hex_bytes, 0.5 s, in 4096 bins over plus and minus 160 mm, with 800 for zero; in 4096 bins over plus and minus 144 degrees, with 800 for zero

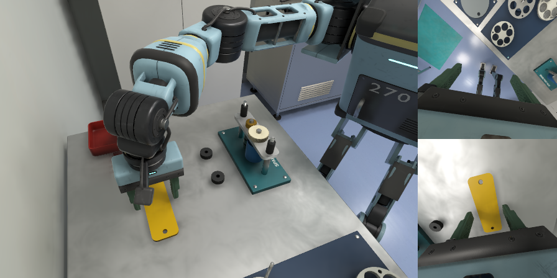R -102 457 293, -1 100 0, -93 -1 -36, 66. L 366 274 159, 0 100 0, -78 0 63, 110. Base. Camera 491, 0 71 71, 100 -1 0

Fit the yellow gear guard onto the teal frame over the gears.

7F98028D7800800800671800800800800800800000800800800
